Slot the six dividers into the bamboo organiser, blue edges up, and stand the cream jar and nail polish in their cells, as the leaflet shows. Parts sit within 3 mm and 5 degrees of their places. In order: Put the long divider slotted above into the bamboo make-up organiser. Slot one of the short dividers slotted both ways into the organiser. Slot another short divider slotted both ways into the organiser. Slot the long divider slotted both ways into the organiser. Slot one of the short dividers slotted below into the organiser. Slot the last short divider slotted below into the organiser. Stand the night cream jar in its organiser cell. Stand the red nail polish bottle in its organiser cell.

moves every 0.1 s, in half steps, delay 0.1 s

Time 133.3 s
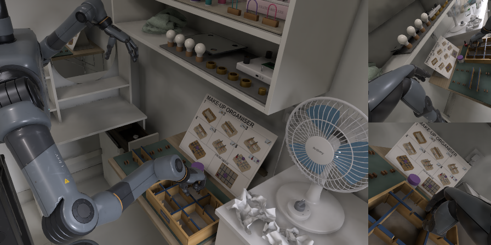C532 R522698448508600504577491564023t517527623i525566624m506567624r487541563e450633357 L443615555501600500400501500096t517513622i529394623m506393625r482393621e348623562

R448480574500502502500r500500503
R443494583500502502500
R439500585500504502500
R439500583e494536555
R439500585500502500500e496532559
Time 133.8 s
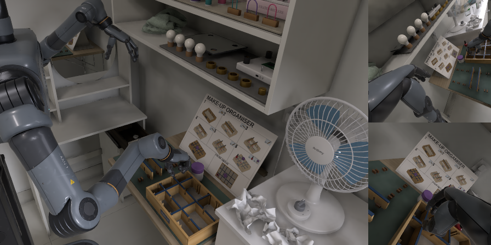C532 R506695469507600504579492561024t517527623i525567624m506567625r487540567e448642367 L443615555501600500400501500096t517513622i529394623m506393625r482393621e348623562

R441500585500502500500e493532563
R439500585500502502500e491532567
R439500585502504502500e489528570
R441502583e487522570
R442504579500502502500e487518570
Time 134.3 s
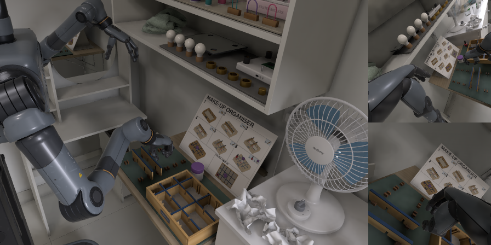C532 R489695492507600504580492559024t517527623i525567624m506567625r487541567e446650385 L443615555501600500400501500096t517513622i529394623m506393625r482393621e348623562

R454516561e488514556
R468528542e488510538
R484526522e490504521
R493522509e493502509
R498516500502502500500e496502500
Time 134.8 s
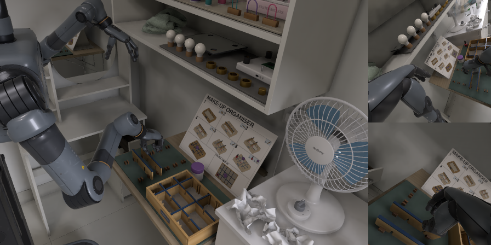C532 R480700504506600504581493559024t517527623i525567624m506567625r487541567e443654398 L443615555501600500400501500096t517513622i529394623m506393625r482393621e348623562

R500508498
R502504500500500500500
hold
R500500500
hold
hold
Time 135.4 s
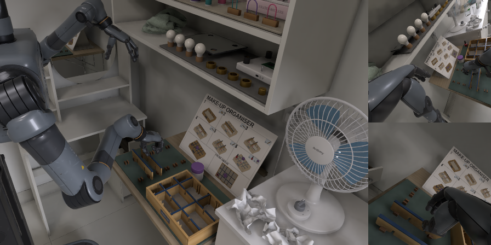C532 R480702504506600504581493558024t517527623i525567624m506567625r487541567e442654399 L443615555501600500400501500096t517513622i529394623m506393625r482393621e348623562

hold
R498508500t500502500i500498500m500497500
R498518498t500504500i500496500m500495500
R498528498m500494500
R498534500t500504500i500496500m500494500
R498530500t500503500i500496500m500494499
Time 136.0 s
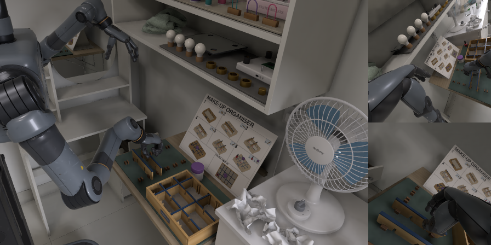C532 R480706504506600504581493558017t517530623i525564624m506563625r487541567e441654399 L443615555501600500400501500096t517513622i529394623m506393625r482393621e348623562

R498520500500500498500t500503500i500496500m500494499
R500510500t500503500i500496500m500495500
R500506498t500503500i500495500m500496500
Rt500504500i500495500m500496500
Rt500504500i500495500m500499500
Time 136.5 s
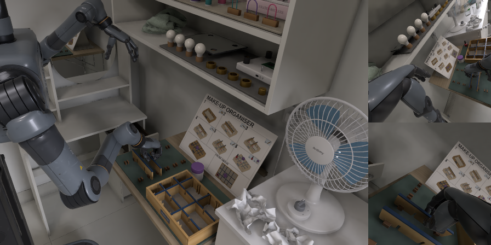C532 R479711504507600504581492558006t517534623i525558625m506555625r487541567e440655399 L443615555501600500400501500096t517513622i529394623m506393625r482393621e348623562

R500500500t500499500i500495500
Rt501504498i500498499m500497498
Rt502514495i500494497m500492496r500500497
R500498500t503524491i499491495m500489494
R500488500t503524490i499490495m500488494r500500497
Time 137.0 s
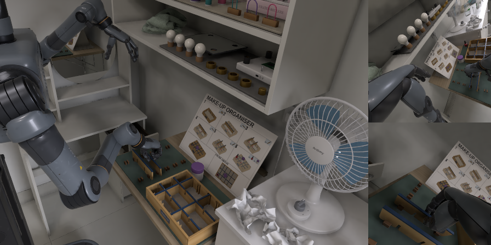C532 R479711504507600504581492558001t517536623i524554624m506554624r487541566e440655399 L443615555501600500400501500096t517513622i529394623m506393625r482393621e348623562

R500472500r500500497
R500450500i499489496r500500497
R500430498t503522491r500500497e515492494
R503422494500502500500i499488495r500500497
R509426487498508502500
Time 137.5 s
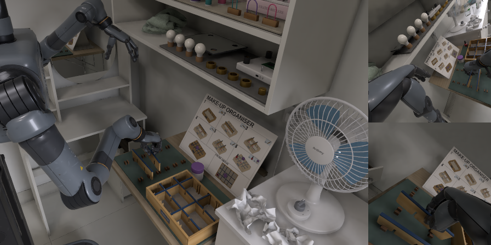C532 R479703504507600504581492558000t517538622i524555624m506553624r487541562e442654398 L443615555501600500400501500096t517513622i529394623m506393625r482393621e348623562

R521446468498520502500r500501497
R533472448500530502500
R539492435500536502500
R541498433498538502500r500501499e490504479
R539500435498538500500e492502483
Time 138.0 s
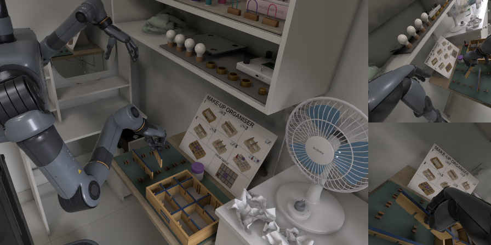C532 R486689494506600503591493540000t517538622i524554624m506553624r487542557e441654394 L443615555501600500400501500096t517513622i529394623m506393625r482393621e348623562

R539500437498538500500
R539502437500538502500
R539500435500536500500
R539500435498536500500
R539500435498538500500e497500494
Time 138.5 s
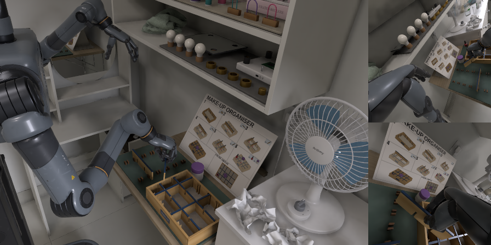C532 R497689476505600501600495506000t517538622i524554624m506553624r486542557e437655390 L443615555501600500400501500096t517513622i529394623m506393625r482393621e348623562

R539500435498538500500e500500496
R541500435498538500500e500500498
R539502437498538500500
R539500437498536500500
R539500435498536500500
